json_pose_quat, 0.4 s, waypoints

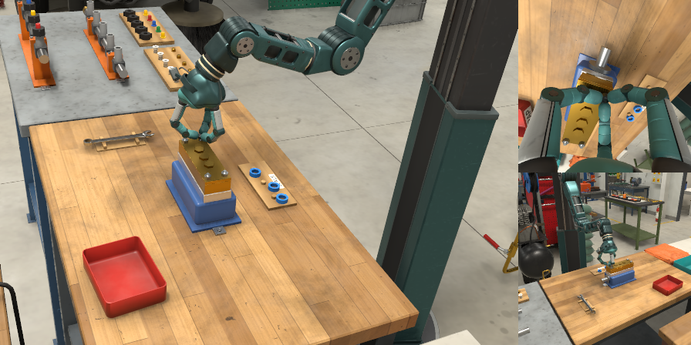R 528 167 120, -1 0 -100, -99 -16 1, 10, tips 0 -13 136, 12 7 137, -11 6 136. Base. Camera 582 1321 807, -14 -82 -55, -99 10 9
{"arm": {"position": [0.528, 0.167, 0.120], "rotation": [0.004, 0.762, -0.648, -0.003], "gripper": 0.010, "thumb": [0.000, -0.013, 0.136], "index": [0.012, 0.007, 0.137], "middle": [-0.011, 0.006, 0.136]}, "base": [0.000, 0.000, 0.000]}

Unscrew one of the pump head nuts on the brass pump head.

{"arm": {"position": [0.529, 0.167, 0.126], "rotation": [0.001, 0.779, -0.627, -0.003], "gripper": 0.000, "thumb": [0.000, -0.006, 0.132], "index": [0.002, 0.001, 0.129], "middle": [-0.002, 0.001, 0.130]}}
